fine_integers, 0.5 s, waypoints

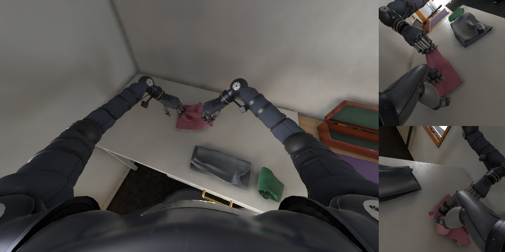R 512 -106 885, -2 5 -100, -25 97 6, 3, tips 15 33 126, 22 49 125, 4 51 126, -13 47 121, -28 49 109. L 565 86 867, 0 -5 -100, 16 99 -5, 46, tips 15 -16 125, 21 -77 125, 4 -78 125, -12 -78 122, -28 -80 109. Base. Head 0 57. Camera 120 0 1437, 54 0 -84, 0 -100 0
51223,-10572,88456,3898,-31035,-846,264,1510,3263,12583,2181,4943,12526,374,5111,12555,-1266,4692,12144,-2800,4868,10897,56532,8607,86663,2588,31286,-790,4589,1498,-1641,12456,2094,-7708,12548,394,-7751,12542,-1222,-7791,12185,-2765,-8021,10910,0,0,0,-6,9945

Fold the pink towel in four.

51177,-10560,88401,3655,-31076,-837,0,1682,5809,11694,2018,3968,12070,458,4601,12310,-1256,4648,12122,-2790,4862,10896,55355,6434,85639,2463,31282,-850,5177,1498,-1341,12456,2094,-8008,12548,394,-8051,12542,-1222,-8091,12185,-2765,-8321,10910,28,0,-11,-3,9945
